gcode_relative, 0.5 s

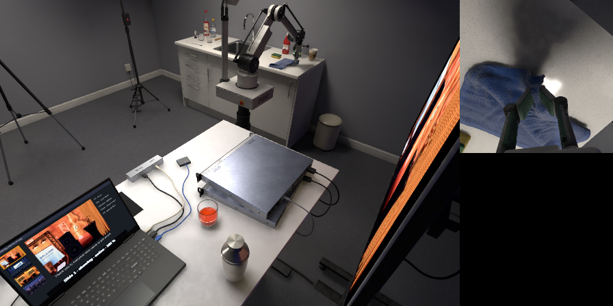R 787 -37 31, 0 0 -100, -74 -67 0, 6. Base. Camera -1659 -1207 927, 61 50 -62, 64 -77 1

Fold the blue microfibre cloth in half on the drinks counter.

G91 G1 X31.7 Y65.9 Z44.6 A0.2 B-0.1 C19.2 S4.5
